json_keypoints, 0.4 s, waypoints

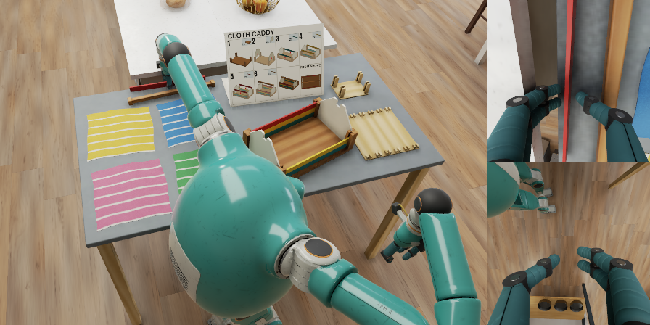R 259 -295 1123, 0 0 -100, 99 -11 0, 26, tips 0 -22 146, 12 21 146, -12 21 147. L 106 866 884, 4 18 -98, -23 -95 -19, 21, tips 0 19 146, 12 -19 146, -12 -18 146. Base. Camera -376 -515 2090, 35 53 -77, 87 -50 5
{"right": {"points": [258.9, -295.7, 1243.2, 236.3, -292.7, 1123.2, 282.0, -298.0, 1123.2], "thumb": [0.0, -22.2, 145.6], "index": [11.5, 20.7, 146.5], "middle": [-11.5, 21.2, 147.0]}, "left": {"points": [101.2, 844.0, 1001.7, 100.9, 846.5, 880.0, 110.3, 885.3, 887.6], "thumb": [0.0, 19.3, 145.6], "index": [11.5, -18.7, 146.3], "middle": [-11.5, -18.3, 146.4]}, "base": [0.0, 0.0, 0.000]}

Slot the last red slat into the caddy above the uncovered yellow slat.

{"right": {"points": [259.1, -295.5, 1243.2, 236.4, -292.5, 1123.2, 282.3, -297.8, 1123.2], "thumb": [0.0, -22.3, 145.6], "index": [11.5, 20.8, 146.4], "middle": [-11.5, 21.1, 147.0]}, "left": {"points": [99.7, 844.2, 1001.7, 99.5, 846.7, 880.0, 109.0, 885.6, 887.6], "thumb": [0.0, 19.4, 145.6], "index": [11.5, -18.9, 146.2], "middle": [-11.5, -18.4, 146.4]}, "base": [0.1, 0.0, 0.000]}
